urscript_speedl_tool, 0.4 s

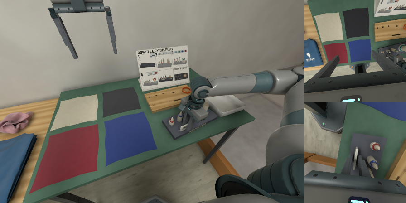R 187 525 363, 0 100 0, -45 0 89, 22. L -209 157 433, 0 100 0, 94 0 35, 128. Base. Head -20 43. Camera 566, 0 68 73, 100 0 0

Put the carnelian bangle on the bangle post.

speedl(in_tool([0.002, -0.001, -0.045, 0.00, 0.00, 0.00]), a=5) # right
rq_move(212) # right
speedl(in_tool([0.000, 0.000, 0.000, 0.00, 0.00, 0.00]), a=5) # left
rq_move(0) # left
set_base([0.000, 0.000, 0.000])
set_head([0.00, 0.00])
